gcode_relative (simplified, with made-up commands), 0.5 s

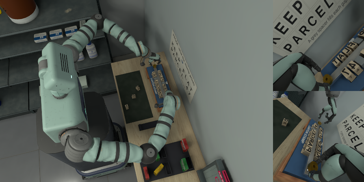R 542 -4 102, 0 0 -100, 34 94 0, 10, tips 13 24 105, 13 56 106, 6 37 56. L 541 259 113, 0 0 -100, -100 1 0, 20, tips 13 -16 105, 13 -63 105, 6 -36 62. Base. Camera 276 -512 1321, 7 45 -89, 97 -24 -4

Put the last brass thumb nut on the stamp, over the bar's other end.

T1 G91 G1 X0.4 Y-0.7 Z-11.1 A0.0 B0.0 C0.0 S0.0
